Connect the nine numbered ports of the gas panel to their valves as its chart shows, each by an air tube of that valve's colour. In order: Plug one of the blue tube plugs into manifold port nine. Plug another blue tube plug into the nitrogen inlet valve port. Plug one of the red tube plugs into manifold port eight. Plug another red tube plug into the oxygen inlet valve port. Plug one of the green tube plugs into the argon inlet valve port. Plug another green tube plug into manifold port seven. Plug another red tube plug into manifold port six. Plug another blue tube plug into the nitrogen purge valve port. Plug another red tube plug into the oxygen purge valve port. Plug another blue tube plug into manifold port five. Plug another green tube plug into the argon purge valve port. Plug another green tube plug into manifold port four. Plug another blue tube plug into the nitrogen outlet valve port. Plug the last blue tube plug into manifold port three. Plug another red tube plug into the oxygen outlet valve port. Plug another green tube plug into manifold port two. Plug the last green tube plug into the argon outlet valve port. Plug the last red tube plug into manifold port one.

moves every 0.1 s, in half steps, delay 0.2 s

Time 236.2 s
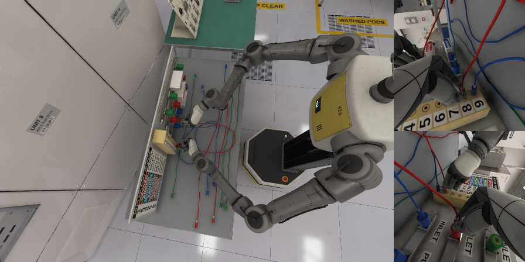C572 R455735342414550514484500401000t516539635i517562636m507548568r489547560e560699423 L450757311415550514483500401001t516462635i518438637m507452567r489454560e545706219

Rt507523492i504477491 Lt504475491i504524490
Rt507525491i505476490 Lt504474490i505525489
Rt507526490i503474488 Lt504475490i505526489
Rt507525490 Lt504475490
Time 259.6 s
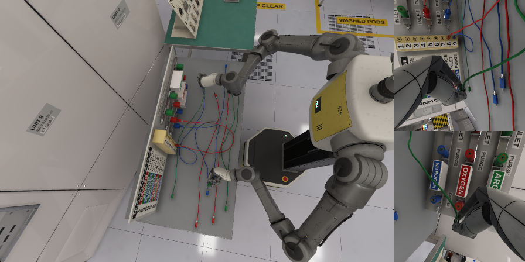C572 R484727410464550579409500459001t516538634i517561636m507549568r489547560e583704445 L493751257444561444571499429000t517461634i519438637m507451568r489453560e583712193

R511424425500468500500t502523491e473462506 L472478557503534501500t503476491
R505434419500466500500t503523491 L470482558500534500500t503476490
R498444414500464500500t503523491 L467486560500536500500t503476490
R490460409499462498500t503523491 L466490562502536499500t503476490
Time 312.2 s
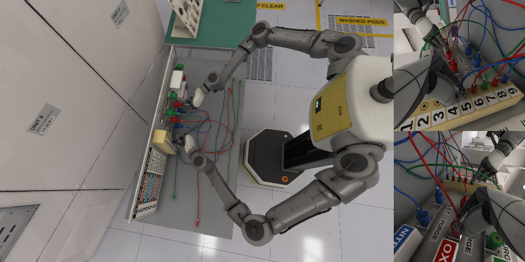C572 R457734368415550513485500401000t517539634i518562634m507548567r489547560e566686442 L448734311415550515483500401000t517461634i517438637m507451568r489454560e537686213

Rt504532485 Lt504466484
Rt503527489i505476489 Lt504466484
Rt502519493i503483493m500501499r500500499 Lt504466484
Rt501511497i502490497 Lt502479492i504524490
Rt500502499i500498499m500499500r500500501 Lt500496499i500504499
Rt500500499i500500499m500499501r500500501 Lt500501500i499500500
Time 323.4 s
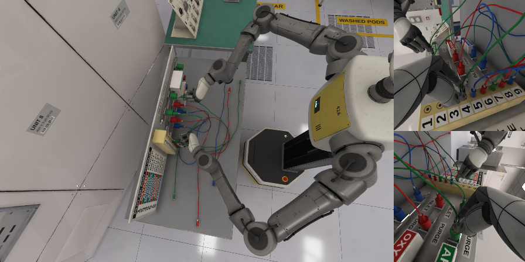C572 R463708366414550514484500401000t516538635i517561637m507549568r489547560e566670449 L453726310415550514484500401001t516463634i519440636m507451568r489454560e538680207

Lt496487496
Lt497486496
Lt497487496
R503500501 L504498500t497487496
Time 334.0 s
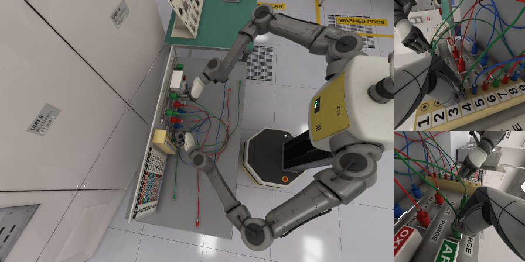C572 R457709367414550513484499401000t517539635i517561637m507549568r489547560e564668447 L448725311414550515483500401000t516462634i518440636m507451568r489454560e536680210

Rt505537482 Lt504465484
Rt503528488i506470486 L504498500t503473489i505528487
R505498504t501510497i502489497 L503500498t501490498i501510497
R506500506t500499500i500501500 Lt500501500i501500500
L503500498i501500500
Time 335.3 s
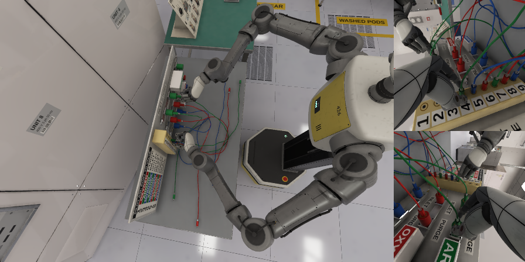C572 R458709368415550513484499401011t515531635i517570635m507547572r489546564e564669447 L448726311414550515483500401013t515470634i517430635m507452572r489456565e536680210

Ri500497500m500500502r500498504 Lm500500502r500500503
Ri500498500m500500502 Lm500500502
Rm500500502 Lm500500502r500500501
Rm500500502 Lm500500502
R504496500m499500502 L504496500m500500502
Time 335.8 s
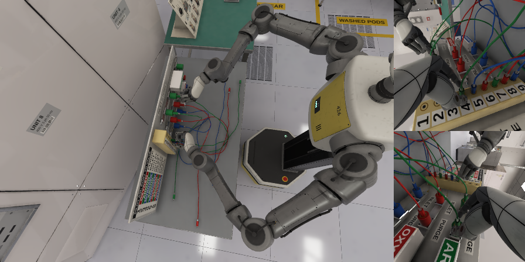C572 R458709368414550513484499401011t515531635i516570636m507547577r489543571e564669447 L448726311414550515483500401012t515469634i516430635m507452577r489457571e536680210

R520484495m499500502 L519484496m500500502
R539470496500502500500 L537472493500498500500
R558466518500512500500 L553468480501488497500
R568470544497522499500 L559472469503478496500
R565482567494530497500 L549482465503470496500
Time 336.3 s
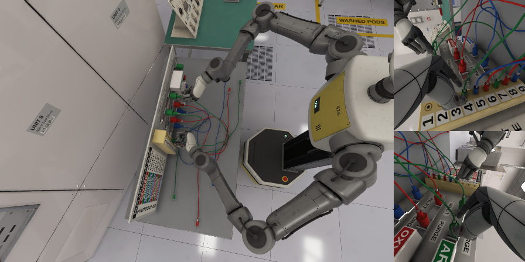C572 R461706367415550514484499401011t515531635i516570636m506547580r489543571e566667449 L451723310414550514484501401012t515469634i516430635m507453580r489456571e537678208

R557494581495534496500 L538494465503468496500
R551500586495538496500 L531498465504466495500
R548500585495538496500 L531498465503466496500
R550498585495538496500e546490529 L531498465503466496500
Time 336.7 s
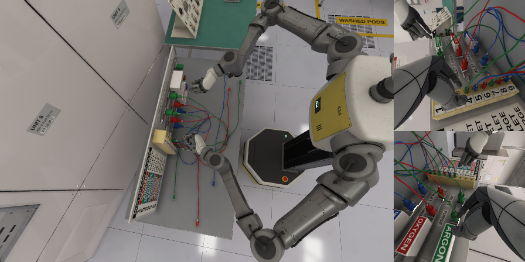C572 R473702378419552526468497405011t515531635i516570636m506547580r489543571e577666458 L461719303415552501500502400012t515469634i516430635m507453580r489456571e543679201

R551498586496538497500 L532500464503466496500
R550502585496538497500 L531502465503466496500
R550508585495538496500 L531506465502466495500
R550518585497538495500 L531510465502466495500e503518505
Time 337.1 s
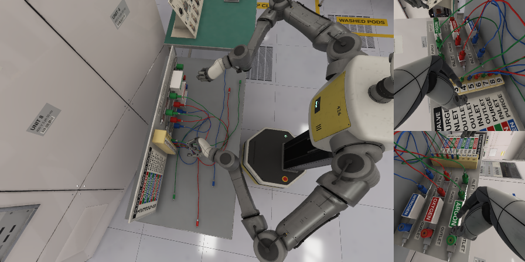C572 R484702396429556544444495417011t515531635i516570636m506547580r489543571e588665465 L467720295418555482524505403012t515469634i516430635m507453580r489456571e547683199

R550526585497536495500 L531514465503466496500e504520507
R549538580495536496500 L531520465503466496500
R547548577495536496500e536512512 L532524464503466496500
R546558570498534497500e530516508 L531530465502466495500
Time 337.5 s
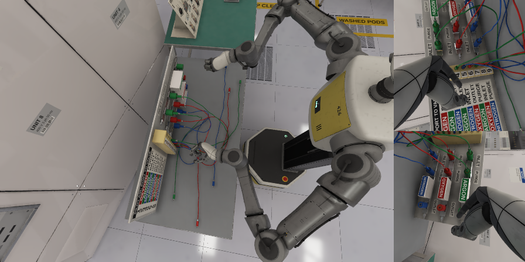C572 R496706417447560560422494437011t515531635i516570636m506547580r489543571e598664469 L474722285428559463550506413012t515469634i516430635m507453580r489456571e549687199

R544564567498532497500 L531536465502466495500
R541570562496530497500 L531540465502466495500
R540574560496528497500 L533548465503466496500
R540574560498528497500 L534552463503466496500
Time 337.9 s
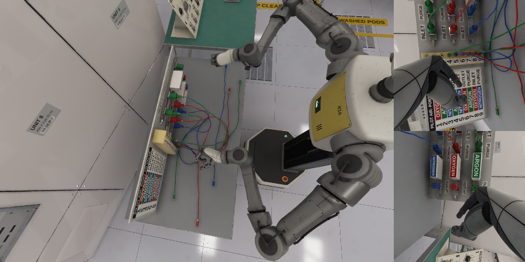C572 R507718433464563569409495458011t515531635i516570636m506547580r489543571e606667472 L481728277441562448569505428012t515469634i516430635m507453580r489456571e551694201

R540572560497528495500 L534556463502466495500
R539572558496528497500e515522498 L534558463502466495500e518540515
R539572558496528497500 L532560464503466494500e518538515
R540572560498528497500 L532560464504466495500e520540516
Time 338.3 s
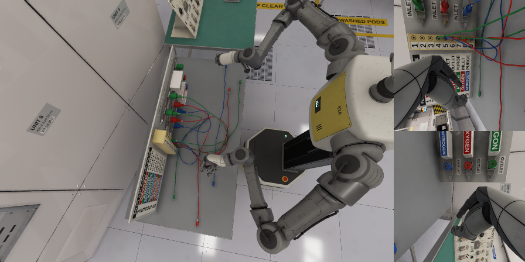C572 R515734446480566573403496477011t515531635i516570636m506547580r489543571e612674472 L489739269458565437585504447012t515469634i516430635m507453580r489456571e556703203

R539572558498528497500 L531560465503466496500e523540517
R534570548496526497500 L526558472502470495500e519538521
R525568536496524497500 L516556480503472496500e514534524
R513558520496522497500 L509548488501478497500
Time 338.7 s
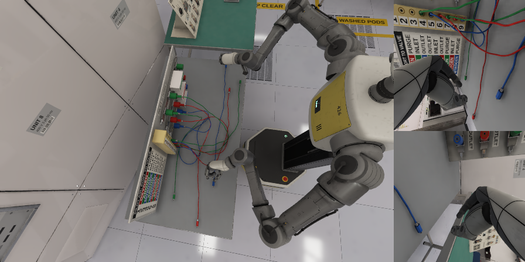C572 R524750459497568574400498498011t515531635i516570636m506547580r489543571e615679471 L496752261477568431595502470012t515469634i516430635m507453580r489456571e561711206

R503540505499516498500 L503536496501486497500
R501520497499508498500 L502520499502492499500
hold
L502498499500500500500
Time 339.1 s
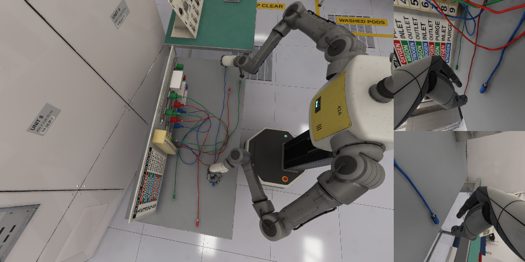C572 R528762464509569571401500513011t515531635i516570636m506547580r489543571e614686469 L499762258490569429599500486012t515469634i516430635m507453580r489456571e563717210

R501496497
hold
hold
R501496497 L501498497
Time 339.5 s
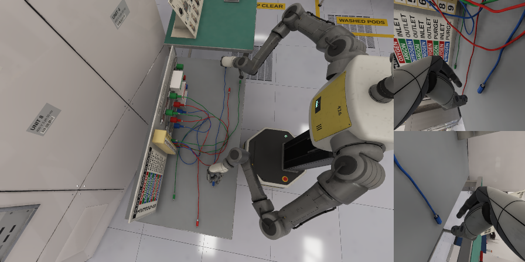C572 R528763464511570571401500515011t515531635i516570636m506547580r489543571e613687468 L499763258491570429599499487012t515469634i516430635m507453580r489456571e563718211

hold
R501496497
hold
hold
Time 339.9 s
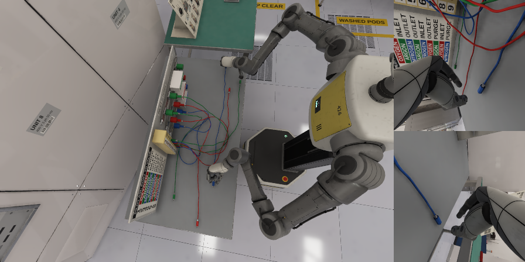C572 R528763464510570571401500514011t515531635i516570636m506547580r489543571e613687468 L498763258491570429599499487012t515469634i516430635m507453580r489456571e563718211

hold
R501510497509500500500 L502512499492500502500
R502526495517500497500 L503528501483502503500
R502542495526500497500 L501542502476502502500
R502548495529498498500 L502550503472502504500
R502550492526498497500 L502550503475502505500
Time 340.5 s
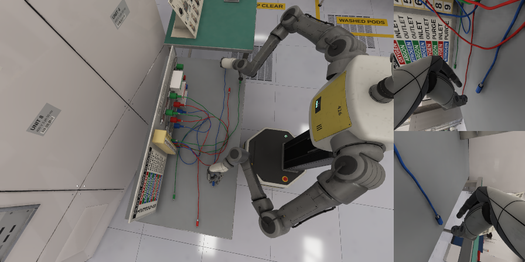C572 R528765464511567574401500514011t515531635i516570636m506547580r489543571e612691466 L499765258490567426599500487012t515469634i516430635m507453580r489456571e563719213

R502544495517500497500 L503544501483502503500
R503532496509500500500 L502534499492500502500e495508519
R503522498 L503524498
R502512499 L502510499
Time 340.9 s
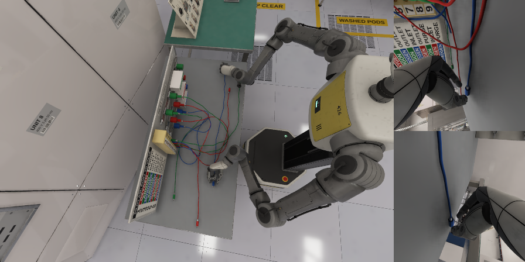C572 R527774463512552585401500514011t515531635i516570636m506547580r489543571e607702460 L498775259488552415599500486012t515469634i516430635m507453580r489456571e562724220

hold
Lt500495499i501505499r500500499
R502502499499500498500t500501499 Lt501487497i502513497m500500497r500500497
Lt502480494i504520494
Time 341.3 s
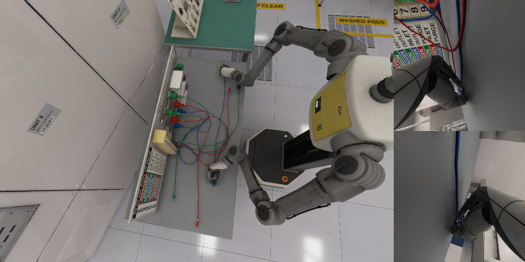C572 R528778463512550586401499514011t515531635i516570636m506547580r489543571e607704458 L498778259488550414599500486012t515469634i516429635m507453580r489456571e561724222

Lt501483495m500500496r500500497
Ri501499500 L502504499t500493498i501506498m500500497r500500497
Lt499503501i499498501m500500497r500500497
Rt500502500i501496500 Lt499500500i499500500m500500497r500500497
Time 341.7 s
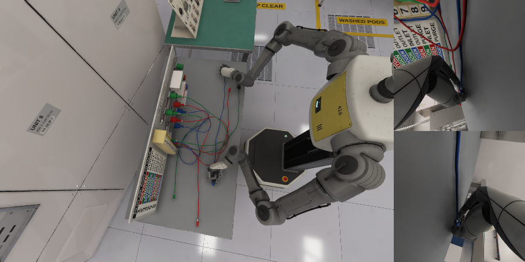C572 R528778463512550586401500514011t515532634i516570636m506547580r489543571e607704458 L498778258488550414599500486000t517461633i518437634m507452577r489456568e561724222

Rt501504500i501495500 Lt500492498i501508498m500500497r500499498
Ri501494500 Lt501484495i503516494m500500497r500499498
Rt501504500i501493499 Lt501482493i503517493m500500497r500499498
Rt501504500i501492499 Lt501481493i503518493m500500497r500499497
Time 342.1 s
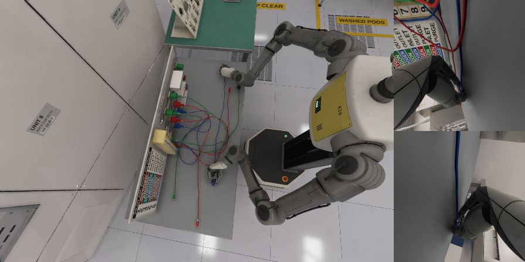C572 R527778463512550586401499514009t516533634i516569636m506547580r489543571e607704458 L498778259488550414599500486002t517462633i517436634m507452573r489456564e561724222

Rt501504500i501492499 Lt501481493m500499497
Rt501505500i501492499 Lt501481493r500499498
Rt501505500i501492499 Lt501481493
Rt501506500i501491499 Lt502480493
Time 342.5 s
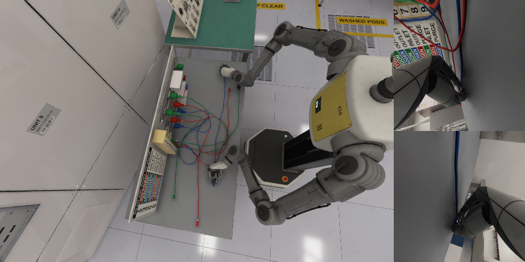C572 R527778463512550586401499514005t516535634i517566636m506547580r489543571e607704458 L498778259488550414599500486000t517462633i517438634m507452569r489455562e561724222

Rt501508497i502490496 Lt501480493
Rt501516494i503482493m501500497r500500497 Lt501481493
Rt503525490i505475488 Lt501481493
R502492499t503523491m500500496r500500497e496490505 L502492499t501481493
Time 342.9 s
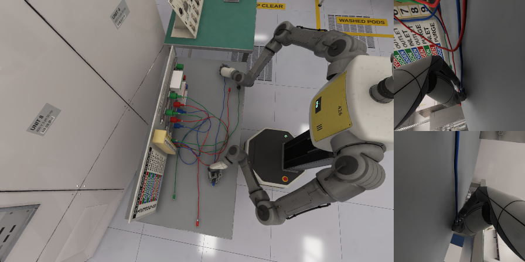C572 R527778463512550586401500514001t516537635i517562637m506547580r489543571e607704458 L498778259488550414599500486001t517462633i517438634m507451568r489454560e561724222

R502470499t502523491i505475489m500500497r500500497e498478513 L502470499t501481493
R495450491500492500500t502521492i504478491m500500497r500500497e502468520 L497440504500508500500t501483494i503515494
R486444476500478500500t501514496i502485495m500500497r500500497e503464521 L493416516500518500500t500490497i501509497r500499500
R479450466500468500500t501512496i502487495m500500497r500501497e502464520 L489406525500528500500t500492498i501507498
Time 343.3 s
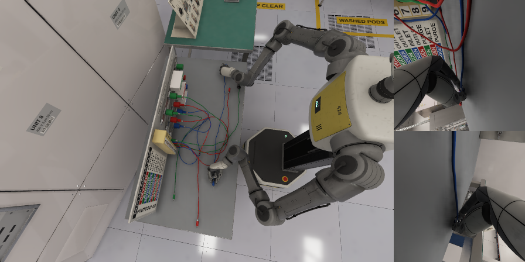C572 R527777463512550586401500514000t516538634i517561636m507547576r489543568e606702459 L498777259488550414599500486001t517461633i517438634m507451568r489454560e561724221

R474464462500466500500t501512496i502486495m500500497r500501497e499468514 L483406530500534500500t500490497i501509497
R473474460500464500500t502515495i503484494m500500497r500501497 L481412531500536500500t501487496i502512496
R471476461498464501500t501514495i502486495m500500497 L480412534500536500500t501485495i503514495
R474478462498464501500t502515495i503485494m500501497r500501498 L482412533500536500500t501483494i503516494
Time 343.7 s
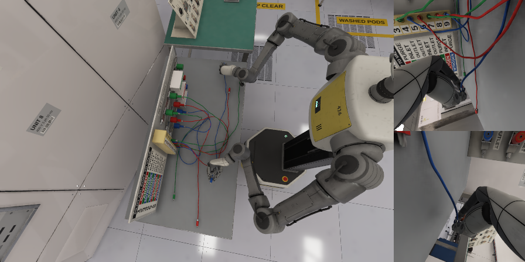C572 R523766457495550587400500494001t516537634i517561636m507547572r489544563e607694464 L495758264472550418595500467002t517462633i517437634m507451568r489453560e556715214

R474476462500464500500t502518494i503482493r500502499 L482412533500538500500t501481493i503518492e473438472
R472478463500464500500t502520493i503480492 L481414531500538500500t501481493e473434469
R471480464498464501500t503522492i504478491 L478416531501536502500t502480493i503519492e477434472
R471482461498462501500t503524491i505476490 L478422531501536502500t502480492
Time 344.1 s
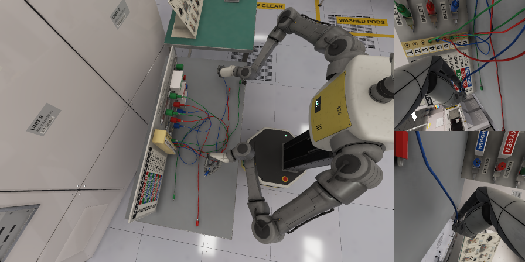C572 R516762448473550582405500468001t516538634i518561636m507548568r489546560e608689466 L490739272451550429582499443001t517461633i518438634m507451568r489453560e551704208

R470482459500462500500t503524491 L477428533500538500500t502480492
R469486460500464500500t503524491 L478440535502538499500t502480492
R467488461500464500500t503524491e485484502 L477450536502538499500t502480493
R466490460498464501500t503524491e484486500 L474462535502538499500t502481493
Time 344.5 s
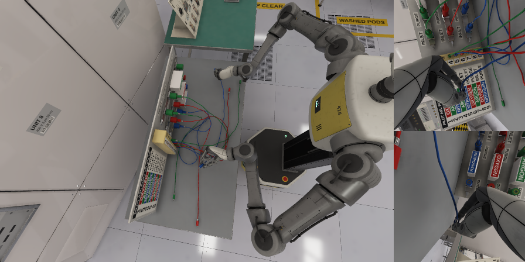C572 R509758441454550574415500447000t516538634i517561636m507548568r489546560e607684468 L485725279436550442567500425000t517461633i519438634m507451568r489453560e547690202

R465492458498464501500t503524491 L472472536503538501500t502481493
R464496456498462501500t503524491 L473482538503538501500t502480493
R461498455500462500500t503523491 L471490539500538500500t502480493
R460500454499462498500t503523491 L470496540500538500500t502480493
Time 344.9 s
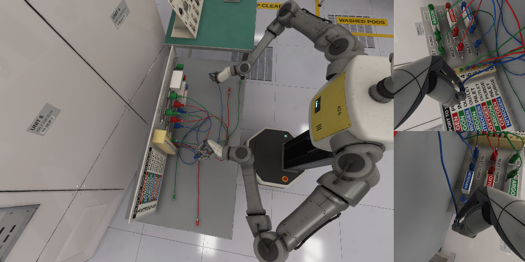C572 R500756431435549557434500425000t517538634i517561636m507548568r489547560e604682468 L478714289421550465541500409000t517461633i519438634m507451568r489453560e546680198

R458500450497462499500t503523491e484532484 L468502541502538499500
R463502454498466501500t503523491e483534482 L470506537502534499500
R469506469500474500500t503523491e468508484 L473506529503528501500
R472508479501480497500t503523491e437466485 L476504523502522499500
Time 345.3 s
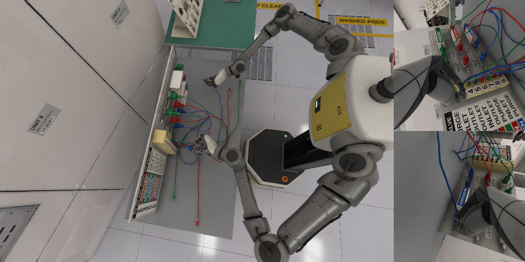C572 R491756420421549537457500410000t517538634i517561636m507548568r489547560e601685466 L472713299414550487514499401000t517461634i519438635m507451568r489453560e545676198

R470506480501482497500t503523491e413430484 L477506520502520499500
R460504481499482498500t503523491 L463508521502520499500
R440508488499480498500t503523491 L445512521500522500500t503483494i500516494
R438510496499484498500t503523491 L441512517500518500500t504481493i501518493
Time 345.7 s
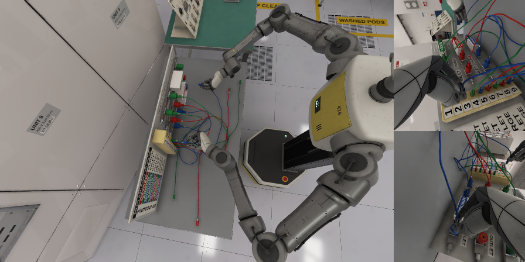C572 R485758415417549526471500404000t517538634i517561636m507548568r489547560e591681463 L467714304414550501499500400000t517461634i519438635m507451568r489453560e542674200

R448506502501490497500t503523491 L450512512500510500500t504480492i503519492
R472504504t503523491 L471506505
Rt503523491 L492498502i502520492
Rt501516494i503482493 Lt504484494i500517493
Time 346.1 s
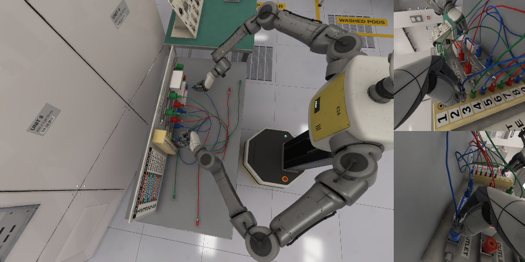C572 R472761413414549514484500401000t517538634i517561636m507548568r489547560e572670453 L454718309415551513485500401000t517461634i518437635m507451568r489453560e537673205

Rt501511497i502488496m500501499 Lt503491497i500510496
Rt501511497 Lt503493498i501508497
Rt501512497 Lt503493498
R502500499t501512496 Lt503492498
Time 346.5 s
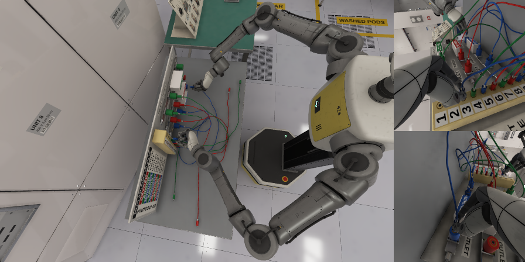C572 R470760413414550514484500401001t516538634i517561636m507548568r489547560e570670452 L453717310415550513484500401000t517461634i518437635m507451568r489453560e537673206

R504500500 Lt503492498i501508498
R504500500 Lt503492498
Lt503492498
Lt503492497
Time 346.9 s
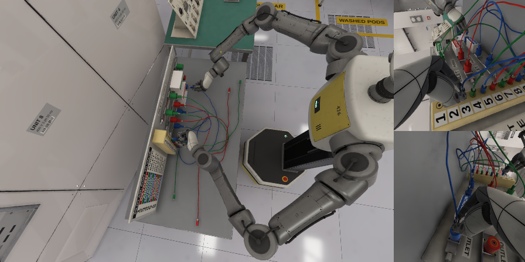C572 R470761413414550514484500401002t516538634i517562636m507549567r489547560e570670452 L453718310415550513485500401002t517462634i517437635m507451568r489453560e537673206

Lt503492497
Lt503492497
R500498500 L501498502501502502500t503492498
R496498500 L497498504t503492498
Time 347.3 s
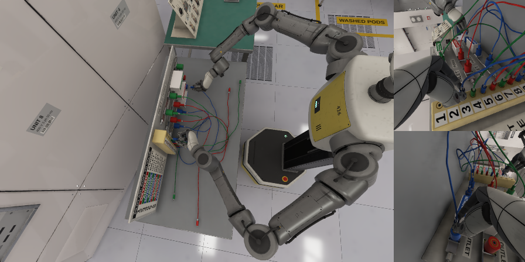C572 R470761413414550514484500401002t516538634i517562636m507549567r489547560e570670452 L453718310415550513485500401001t517461634i517437635m507451568r489453560e537673206

R491498500 L493500504t503492498
R489496501 L489498501t503492498
R491496500 L489498501t503492498
R491496500 L492498502t503492498
